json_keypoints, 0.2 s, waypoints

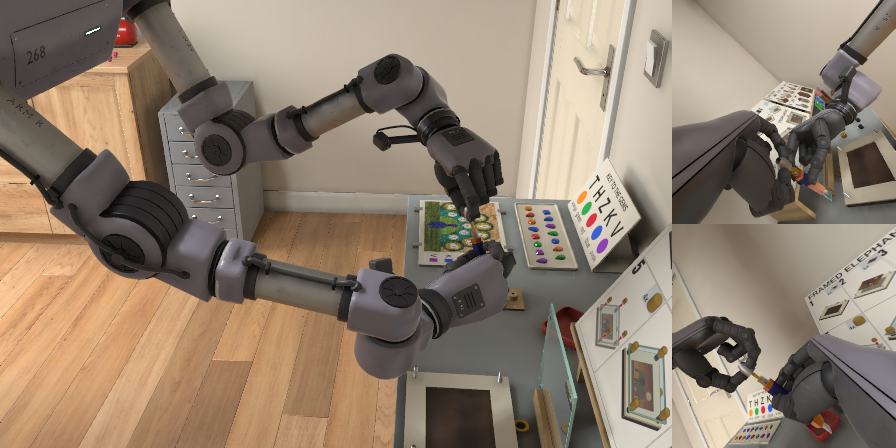R 640 73 192, -1 98 -19, 91 8 40, 8, tips 15 34 124, 21 58 125, 5 57 125, -12 43 56, -28 40 51. L 627 90 234, 39 -28 -88, -47 76 -45, 2, tips 15 -33 108, 22 -57 109, 5 -45 63, -12 -42 56, -28 -39 51. Base. Camera 703 -782 712, -27 83 -49, 96 29 -3
{"right": {"points": [641.3, -45.1, 215.4, 627.5, 71.4, 186.8, 653.4, 73.8, 197.9], "thumb": [15.0, 34.3, 124.0], "index": [21.4, 58.0, 124.7], "middle": [5.0, 57.0, 124.6], "ring": [-11.8, 42.8, 56.0], "little": [-27.7, 40.1, 50.9]}, "left": {"points": [580.3, 123.6, 339.5, 621.5, 98.1, 229.2, 631.9, 81.1, 239.3], "thumb": [15.0, -33.5, 107.5], "index": [21.8, -57.1, 109.3], "middle": [5.0, -44.5, 62.8], "ring": [-11.7, -42.2, 55.8], "little": [-27.6, -39.3, 51.1]}, "base": [0.0, 0.0, 0.000]}

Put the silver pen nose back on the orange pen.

{"right": {"points": [641.2, -45.3, 215.5, 631.1, 71.7, 188.4, 649.4, 73.3, 196.3], "thumb": [18.6, 69.2, 107.1], "index": [20.4, 42.3, 118.2], "middle": [5.0, 36.9, 112.6], "ring": [-11.6, 42.0, 55.6], "little": [-27.4, 39.7, 51.2]}, "left": {"points": [580.4, 123.7, 338.7, 622.1, 97.5, 228.7, 631.6, 81.9, 238.0], "thumb": [16.4, -39.5, 105.2], "index": [21.8, -51.4, 106.6], "middle": [5.0, -44.6, 62.7], "ring": [-11.6, -42.2, 55.8], "little": [-27.2, -39.0, 51.5]}, "base": [0.2, 0.0, 0.000]}
